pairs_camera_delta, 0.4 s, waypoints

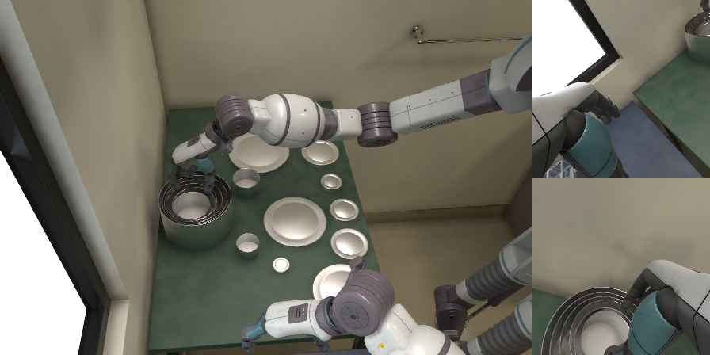R -205 25 1331, -3 80 60, -99 -8 6, 42, tips 21 15 153, 21 100 154, 8 54 93. L 43 329 968, -1 68 73, 100 8 -6, 119, tips 21 14 152, 30 -130 154, 5 -130 155. Base. Camera 1141, 0 -69 -72

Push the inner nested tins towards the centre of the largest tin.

R: position x=+0 y=-3 z=-3 rotation rx=+0.0 ry=+0.1 rz=-0.1 grip=-1 thumb thumb_x=+4 thumb_y=+2 thumb_z=+0 index index_x=+0 index_y=+3 index_z=+0 middle middle_x=+0 middle_y=+0 middle_z=+1 | L: position x=+0 y=+0 z=+0 thumb thumb_x=+0 thumb_y=+0 thumb_z=+0 index index_x=+0 index_y=+0 index_z=+0 middle middle_x=+0 middle_y=+0 middle_z=+0
